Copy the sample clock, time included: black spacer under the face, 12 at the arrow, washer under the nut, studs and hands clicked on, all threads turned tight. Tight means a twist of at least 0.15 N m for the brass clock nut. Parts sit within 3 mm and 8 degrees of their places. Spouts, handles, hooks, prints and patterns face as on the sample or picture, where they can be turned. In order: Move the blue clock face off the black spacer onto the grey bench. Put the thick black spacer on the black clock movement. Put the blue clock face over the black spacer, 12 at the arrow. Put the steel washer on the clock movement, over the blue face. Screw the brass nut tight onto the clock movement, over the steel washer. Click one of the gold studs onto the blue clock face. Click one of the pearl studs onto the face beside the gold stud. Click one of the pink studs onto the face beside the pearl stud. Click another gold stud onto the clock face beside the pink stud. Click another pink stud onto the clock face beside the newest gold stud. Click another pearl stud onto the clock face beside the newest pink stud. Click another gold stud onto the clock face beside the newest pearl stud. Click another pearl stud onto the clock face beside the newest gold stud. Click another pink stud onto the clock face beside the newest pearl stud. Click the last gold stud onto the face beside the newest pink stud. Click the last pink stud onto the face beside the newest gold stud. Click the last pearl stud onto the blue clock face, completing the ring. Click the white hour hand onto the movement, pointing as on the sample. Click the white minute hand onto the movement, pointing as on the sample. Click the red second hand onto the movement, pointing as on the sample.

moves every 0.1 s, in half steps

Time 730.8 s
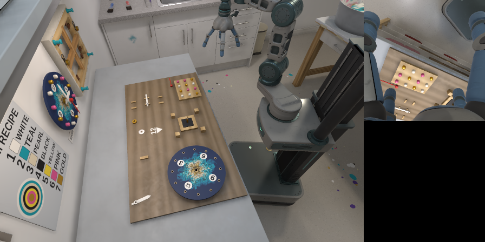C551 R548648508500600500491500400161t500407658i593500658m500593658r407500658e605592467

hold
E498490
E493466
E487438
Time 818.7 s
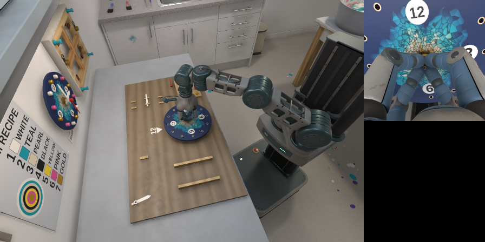C551 R497691413500600500564500577006t500488656i513500656m500513655r488500655e564627386

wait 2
Rt500514492i478500486m500479486r521500487
R500502500t500504497i491500494m500491494r509500494
R500500500t500492501i505500500m500505500r494500501
R500500500500498500500t500488502i511500502m500511502r489500502
R500500500500478500500t500488503i513500503m500512503r487500503
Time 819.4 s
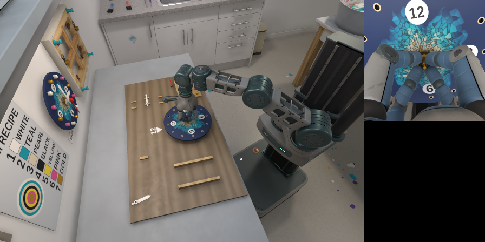C551 R497691413500600500562500578021t500480657i519500656m500519656r482500656e564627386

R500500500500454500500i508500502m500508502r491500502
R500500500500426500500t500498500m500503501r497500501
R500502500500406500500
R500500500500394500500
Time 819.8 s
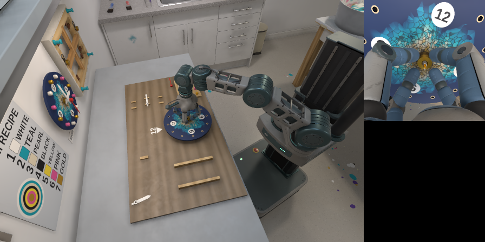C551 R497691413500600500520500598029t500476657i524500657m500524657r476500658e564626386

R500500500500390500500e501504502
R500500500500388500500
R501502502500388500500
R501502502502390499500
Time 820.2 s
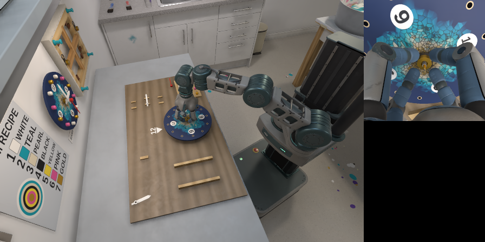C551 R497691413500600500443500582029t500476657i524500657m500524658r476500658e564626386

R500502500502390499500
R499502498500388500500
R500500500500388500500e499506504
R501500502500388500500
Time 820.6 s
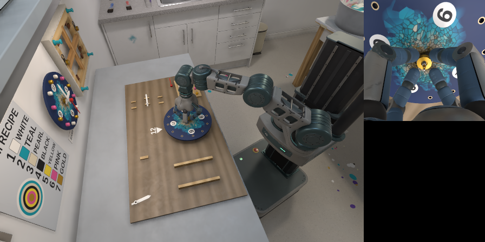C551 R497691413499600500400499505029t500476657i524500657m500524658r476500658e565626386

R500502500500388500500
R500504500500390500500
R500502500500390500500
R501500498502388499500
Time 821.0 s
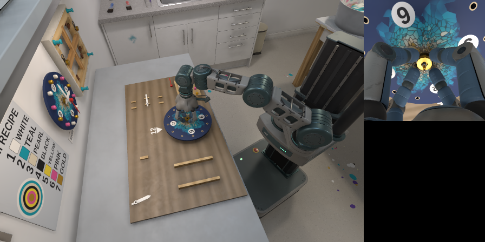C551 R497692413499600499427499432029t500476657i524500657m500524658r476500658e565627387

R500500500502388499500
R498500501500388500500
R501502502500388500500
R500502500500388500500
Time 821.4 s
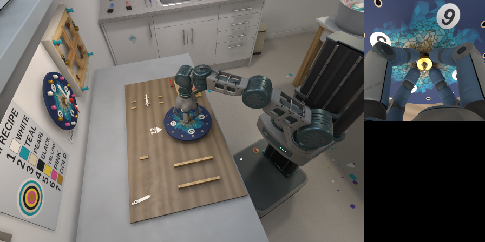C551 R497692413500600499500499400029t500476657i524500657m500524658r476500658e564628387

R499500498500390500500
R500500500500394500500
R500502500500400500500
R500502500500420500500
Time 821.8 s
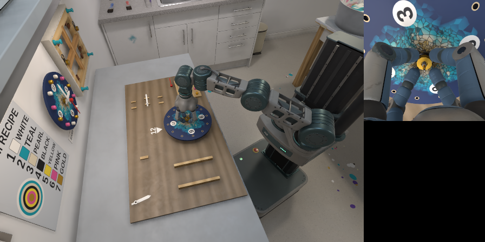C551 R497692413501600499568499427029t500476657i524500657m500524658r476500658e564633388

R501502502500444500500t500505500i495500500m500495500r505500500
R500502500500472500500
Ri495500500m500495500r505500500
R500500500500500500500t500500501m500495500r506500500
R500500500500500500500t500504498i493500497m500494497r507500497
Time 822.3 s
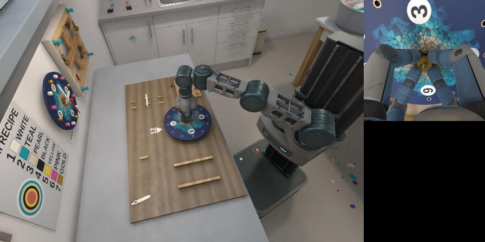C551 R497692413501600500580499440022t500479658i521500658m500520658r480500658e564635389

Rt500512494i482500491m500483491r517500491
Rt500515492i478500488m500479488r521500487
hold
Rt500513494
Rt500512494
R500500500500504500500
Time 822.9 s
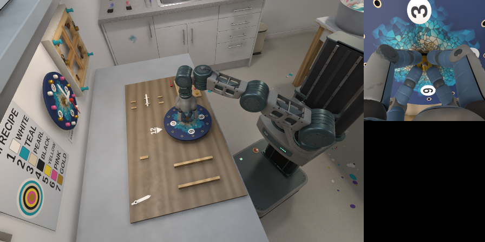C551 R497692413501600500580499440018t500481657i519500657m500518657r482500657e564636389

R500500500500524500500e499500504
R500500500500550500500
R500500500500578500500
R500500500500598500500t500514493i477500487m500477487r523500487
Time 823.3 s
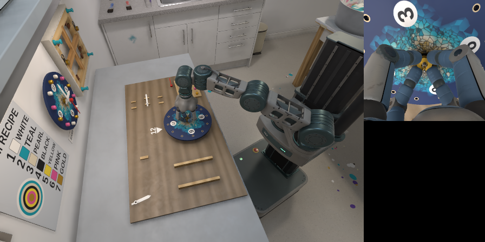C551 R497692413500600500556499417018t500481657i519500657m500518657r482500657e564635389

R500500500500610500500t500516492i474500485m500475485r525500485
R500500500500614500500t500518490i471500482m500472482r528500482e502460491
R500500500500616500500
R500500500500616500500r528500483
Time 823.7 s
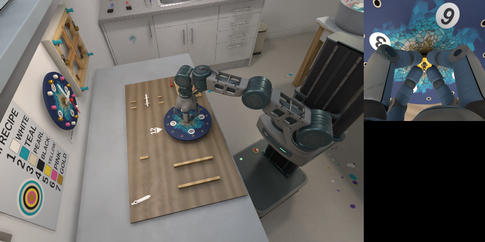C551 R497691413500600500478500402007t500487654i513500655m500513654r488500654e564628387

R502508499500616500500t500511494i480500487m500480487r520500488
R502508499500616500500i479500486m500479487r521500487
R500508500500616500500e499500498
R500508500498616499500
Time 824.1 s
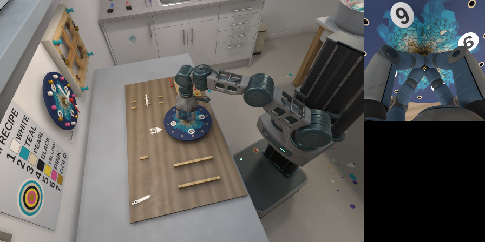C551 R497691413499600500413499451007t500487654i513500654m500513654r488500654e565626386

R499508498498616499500
R499508498499616498500e499500496
R499508498500616500500e498506499
R499508498500616500500
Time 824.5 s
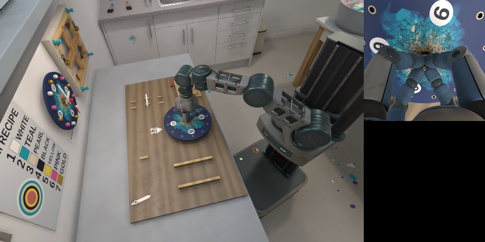C551 R497691413499600501406499533007t500487654i513500654m500512654r488500654e564625386

R499508498498616501500
R499508498498616501500
R499506498500616500500e498508499
R499506498499616498500
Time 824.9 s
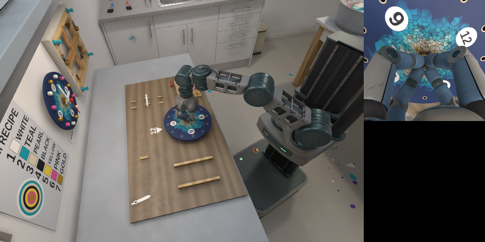C551 R497691413500600501462499593007t500487654i513500654m500512654r488500654e564625385

R500506500498616501500
R500506500498616501500
R500506500500616500500e498508501
R498506501500616500500
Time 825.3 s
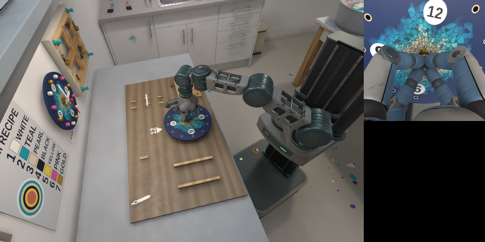C551 R497691413500600500544499590007t500487654i513500654m500512654r488500654e564625386

R500506500500616500500
R500506500500614500500
R500506500500612500500
R500506500500606500500
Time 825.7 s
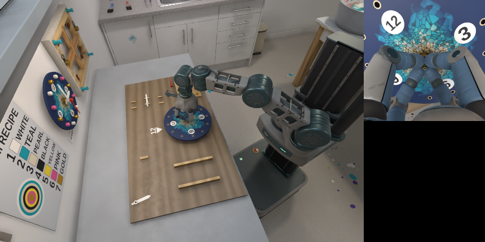C551 R497691413501600500596499528007t500487654i513500655m500512654r488500654e564626386

R500506500500584500500
R500506500500558500500
R500506500500532500500
hold
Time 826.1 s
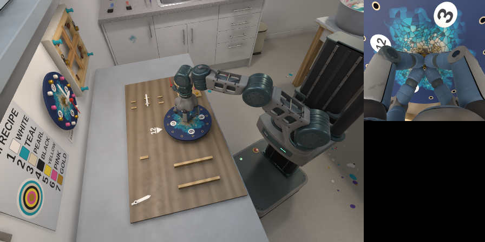C551 R497691413501600500598499482007t500487654i513500654m500512654r488500654e564625386

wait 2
Rt500510495i481500488m500482488r518500488
Rt500502499i492500495m500493495r507500495
Rt500493503i506500502m500506502r493500502
Rt500489504i511500503m500511504r488500504
Rt500487504i512500503m500513504r487500504
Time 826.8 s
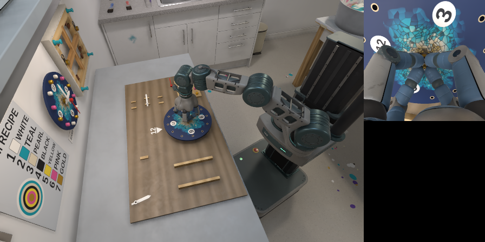C551 R497691413500600500598500481013t500483655i516500655m500516655r484500655e564625386

Rt500489503i511500503m500512503r489500503
Rt500497501m500506501r496500501
Rt500501500i501500500m500501500r500500501
R500500500500486500500i498500500m500498500r502500500e502508499
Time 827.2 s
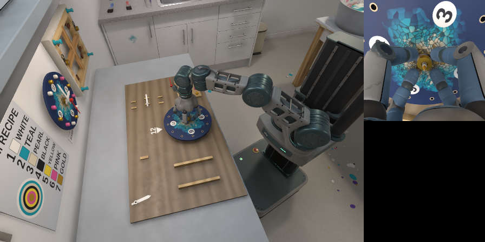C551 R497692413501600500598499481033t500475658i526500658m500526658r475500658e564625386

R500500500500464500500
R500500500500436500500
R500500500500410500500
R500500500500394500500e501500498
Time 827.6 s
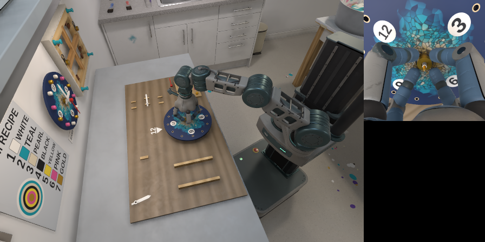C551 R497692413501600500597499524030t500476658i524500658m500524658r476500658e564626386

R500498500500386500500
R500500500500384500500e500504500
R498500501500384500500
R500502500500384500500
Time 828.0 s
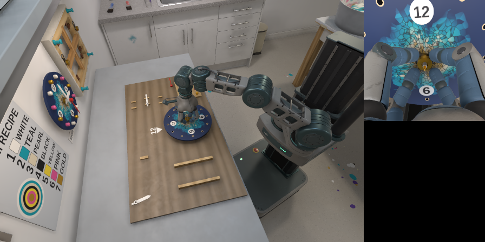C551 R497692413500600500548499588030t500476658i524500658m500524658r476500658e564626386

R500502500500384500500e502498499
R500500500500384500500
R500498500500384500500
R500498500500384500500e499502502
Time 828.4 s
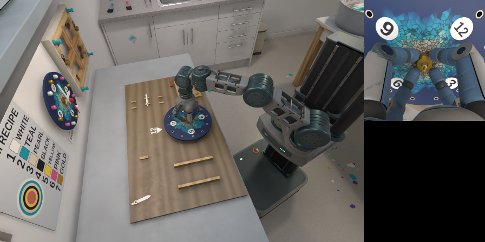C551 R497692413500600501466499594030t500476658i524500658m500524658r476500658e564625385

R500500500500384500500
R500502500500384500500
R500500500500384500500
R500500500500384500500e501504502
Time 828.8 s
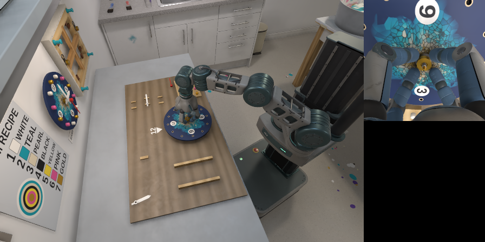C551 R497692413499600500407499537030t500476658i524500658m500524658r476500658e565625386

R500500500500384500500
R500500500502384499500
R500498500502384499500
R500500500500384500500e501510504
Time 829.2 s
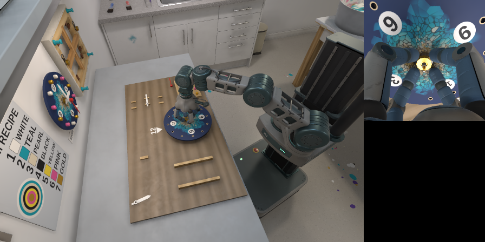C551 R497692413499600500411499455030t500476658i524500658m500524658r476500658e565625386

R500500500500384500500
R500502500500384500500
R500502500500384500500
R500500500500384500500
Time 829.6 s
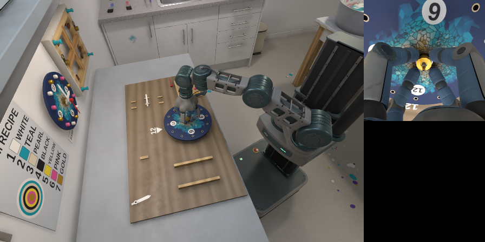C551 R497692413500600499474499403030t500476658i524500658m500524658r476500658e564628387

R500498500502384499500e499500496
R500500500502386499500
R500500500500390500500e501504498
R500502500500404500500
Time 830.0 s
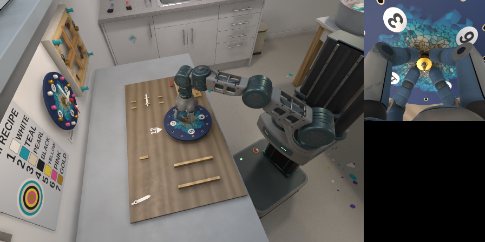C551 R497692413500600500545499411030t500476658i524500658m500524658r476500658e564628387

R500498500500428500500
R500496500500456500500t500506500i494500500m500494500r506500500
R501502502500480500500
Rt500506500i494500500m500494500r506500500
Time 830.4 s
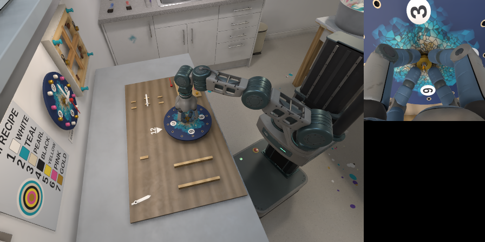C551 R497692413501600500580499440022t500480658i520500658m500521658r480500658e564629387

Rt500501499i499500499m500498499r502500499
Rt500508496i488500494m500488494r513500494
Rt500515492i477500487m500477487r523500487
Rt500520489i470500482m500470482r530500481
hold
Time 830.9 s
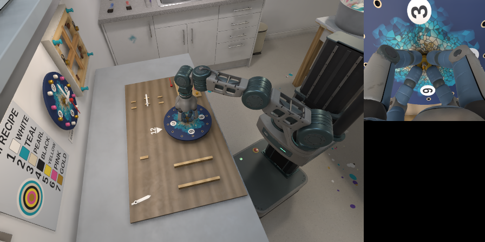C551 R497692413500600500580500440012t500485655i515500656m500515656r484500656e564629386

Rt500514492i477500486m500477485r524500485
Rt500512493i479500486m500479486r522500486
R500508500500512500500t500513492i478500485m500478485r523500485
R500508500500536500500
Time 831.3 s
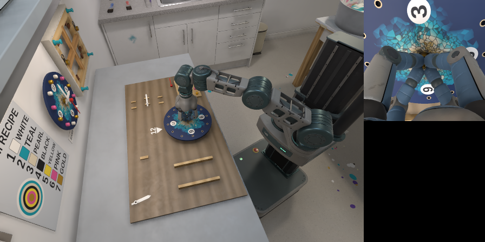C551 R497691413500600500580500440006t500487654i512500654m500512655r487500655e564629386

R500508500500564500500
R500508500499590498500
R500508500499606498500
R500508500500614500500
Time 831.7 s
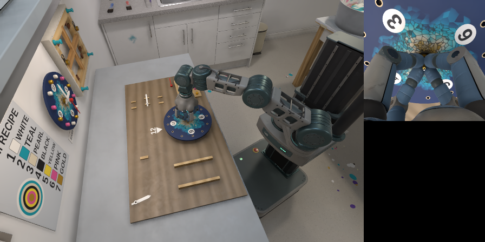C551 R497691413500600500531500405006t500487654i512500654m500512655r487500655e564627386

R500508500500618500500
R500508500500618500500e499496498
R500506500499616498500
R500506500498616501500
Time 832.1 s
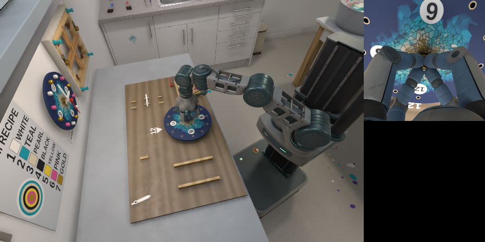C551 R497691413499600500460500408006t500487654i512500654m500512655r487500655e564625386

R500506500498618501500e499498504
R500506500500618500500
R500506500499618498500
R500506500500618500500
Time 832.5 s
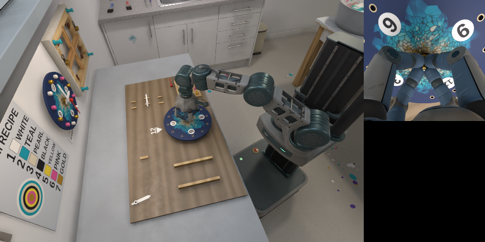C551 R497691413499600500402499479006t500487654i512500654m500512655r487500655e564624386

R500506500500618500500e499502498
R500506500498616501500
R500506500498616501500
R500506500500618500500e498504499
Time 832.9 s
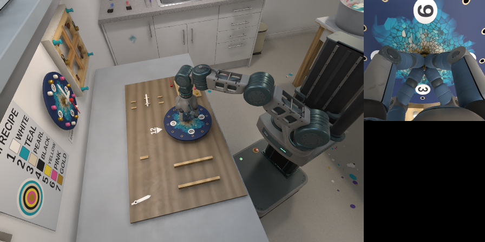C551 R497691413499600500419499559006t500487654i512500654m500512655r487500655e564623386

R500506500500618500500
R500506500498616501500
R500506500498616501500
R500506500500618500500e499502498
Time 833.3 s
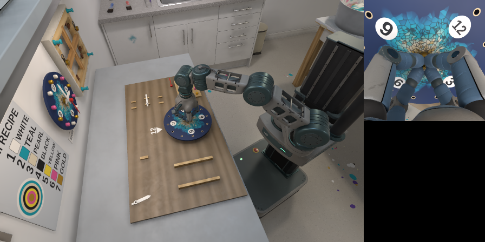C551 R497691413500600500489500599006t500487654i512500654m500512655r487500655e564623386

R500506500500618500500
R500506500500618500500
R500506500500616500500e502504499
R500506500500616500500
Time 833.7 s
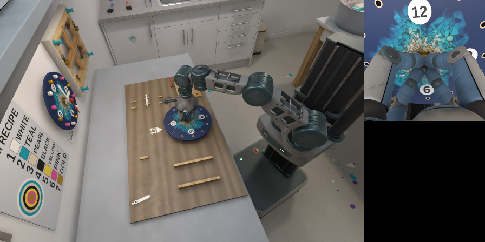C551 R497692413500600501567499574006t500487654i512500654m500512655r487500655e563624385

R500506500500616500500
R500506500500612500500
R500506500500596500500
R500506500500574500500
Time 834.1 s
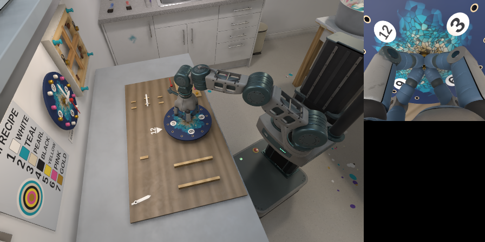C551 R497692413501600500599499514006t500487654i512500654m500512655r487500655e563623386

R500506500500546500500e502508501
R499506498500522500500
hold
hold
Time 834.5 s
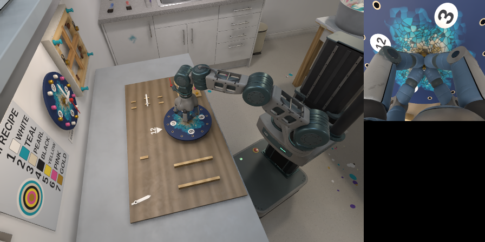C551 R497692413500600500599500485006t500487654i512500654m500512655r487500655e564624386

Rt500513493i478500486m500478486r522500486
Rt500507496i485500491m500486491r515500491
Rt500497501i500500499m500500499r501500499
Rt500490503i510500503m500510503r490500503
Rt500488503i512500503m500512503r488500503
R500506500t500488504i514500504m500514504r486500504
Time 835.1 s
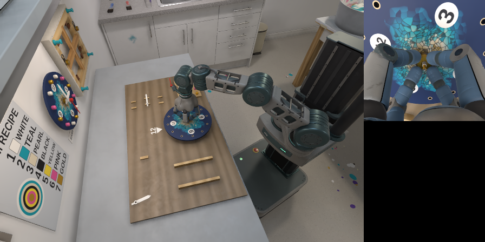C551 R497692413501600500599499485024t500478657i520500656m500520657r479500657e564624386

Rt500495501i511500502r490500502
Rt500500501i504500501m500502500r498500500
R500498500500496500500t500501500i499500500m500499500
R500500500500476500500i497500500r503500500
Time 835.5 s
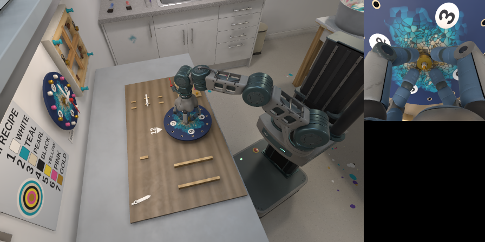C551 R497692413501600500599499488030t500476658i526500658m500525658r475500658e564624386

R500500500500450500500r502500500
R500500500500422500500m500499500
R500500500500402500500
R500500500500390500500e501502498
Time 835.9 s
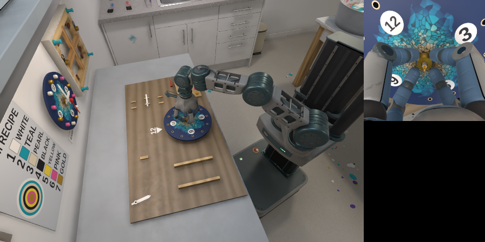C551 R497692413501600500589499546029t500476658i524500658m500524658r476500658e564624386

R500500500500386500500
R500500500500384500500e500506500
R500498500500384500500
R500500500500384500500
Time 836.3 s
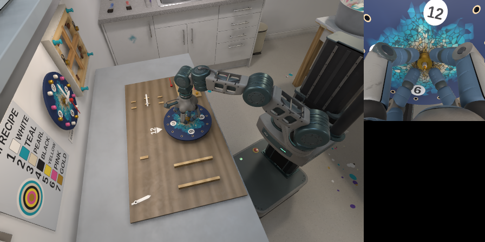C551 R497692413500600501525499597029t500476658i524500658m500524658r476500658e564624385

R500500500500384500500e502496499
R500500500500384500500
R501500502500384500500e502502501
R500500500500384500500
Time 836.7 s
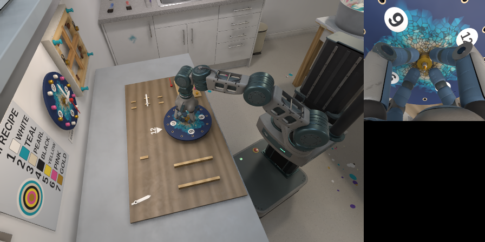C551 R497692413500600501444499583029t500476658i524500658m500524658r476500658e564623385

R500500500500384500500
R500500500500384500500e502502501
R500500500500384500500
R500500500500384500500
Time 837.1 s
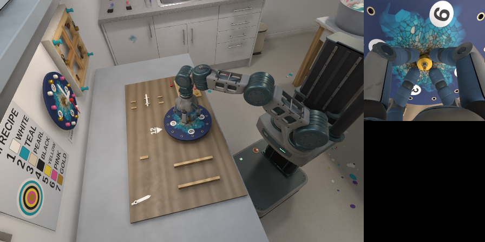C551 R497692413499600500401499514029t500476658i524500658m500524658r476500658e565624386

R500500500502384499500e498506499
R500500500502384499500
R499500498500384500500e499512504
R498500501500384500500
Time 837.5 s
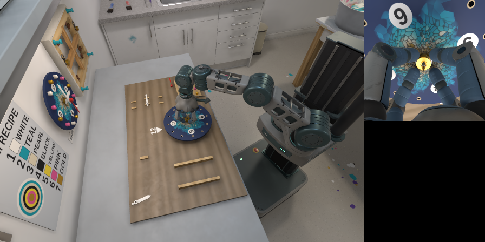C551 R497692413499600499424499435029t500476658i524500658m500524658r476500658e565625386

R501502502500384500500
R500502500502386499500
R500500500502386499500
R500500500500384500500e500508500
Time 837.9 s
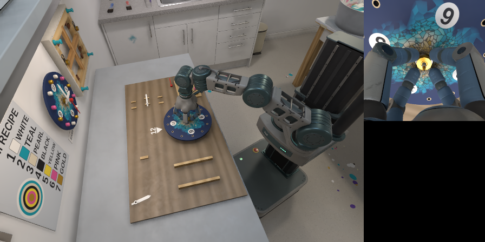C551 R497692413500600500497500400029t500476658i524500658m500524658r476500658e564626386

R500500500500384500500
R500498500500388500500
R500498500500394500500
R501500502500416500500e501512502
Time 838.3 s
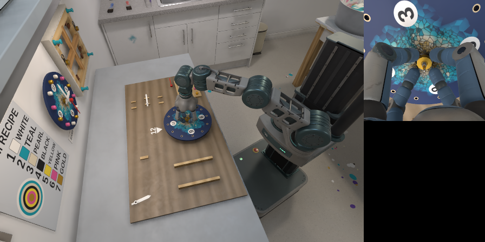C551 R497692413500600499569499427029t500476658i524500658m500524658r476500658e564628387

R500502500500442500500t500506500i494500500m500495500r505500500
R500500500500468500500
Rt500506500i494500500m500495500r505500500
Rt500501500i494500500m500494500r506500500
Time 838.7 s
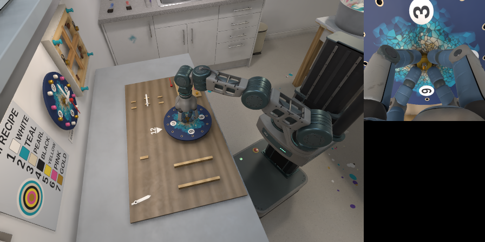C551 R497692413500600499582499443021t500480658i520500658m500520658r480500658e564629387

Rt500505497i492500496m500493496r507500496
Rt500513493i482500490m500482490r518500490
Rt500520489i472500482m500473482r528500482
Rt500520489i471500481m500472482r529500482
Rt500513493i477500486m500479487r521500487
